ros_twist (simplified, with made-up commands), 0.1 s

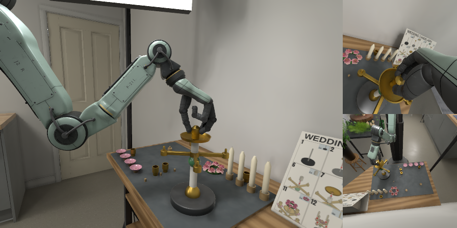R 598 -208 1130, 0 1 -100, 80 -60 0, 22, tips 19 36 148, 31 77 150, 8 78 150, -13 49 71. Base. Camera 211 -643 1277, 55 82 -18, 83 -55 3

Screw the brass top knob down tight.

twist: {linear: {x: -0.001, y: -0.005, z: 0.000}, angular: {x: 0.00, y: -0.01, z: -1.76}}
gripper: {position: 0.008}
thumb: {thumb_x: 0.000, thumb_y: 0.000, thumb_z: 0.000}
index: {index_x: 0.000, index_y: 0.000, index_z: 0.000}
middle: {middle_x: 0.000, middle_y: 0.000, middle_z: 0.000}
ring: {ring_x: 0.000, ring_y: 0.001, ring_z: -0.010}
cmd_vel: {linear: {x: 0.000, y: 0.000}, angular: {z: 0.00}}
